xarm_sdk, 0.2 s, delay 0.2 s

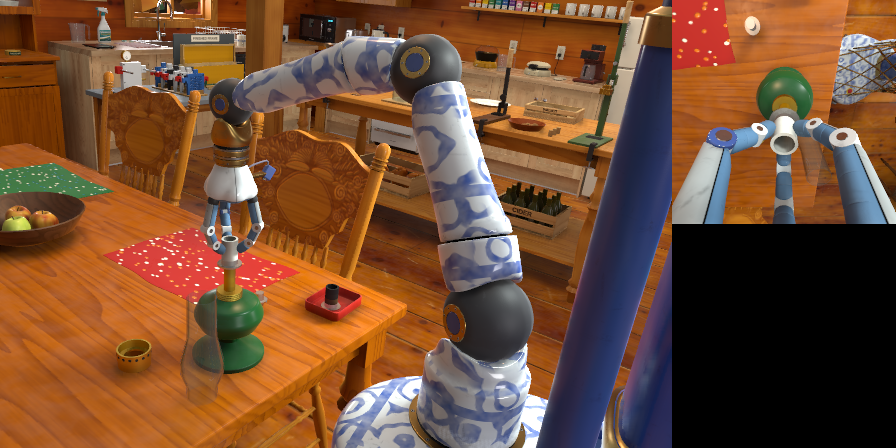R 532 -92 228, 0 0 -100, -75 67 0, 23, tips 0 -19 146, 17 10 146, -17 10 146. Base. Camera -32 684 654, 39 -84 -37, -89 -45 8
arm.set_servo_cartesian([532.0, -92.4, 228.4, -179.7, 0.1, -131.7])
arm.set_gripper_position(139)
arm.move_thumb(0.0, -19.1, 145.9)
arm.move_index(17.1, 10.0, 145.9)
arm.move_middle(-17.3, 9.8, 145.9)
base.move(0.0, 0.0, 0.0)

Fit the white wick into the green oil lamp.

arm.set_servo_cartesian([532.1, -92.2, 192.5, -179.7, 0.1, -131.8])
arm.set_gripper_position(53)
arm.move_thumb(0.0, -10.6, 142.3)
arm.move_index(5.3, 3.0, 139.9)
arm.move_middle(-5.5, 2.9, 140.0)
base.move(0.2, -0.1, 0.0)
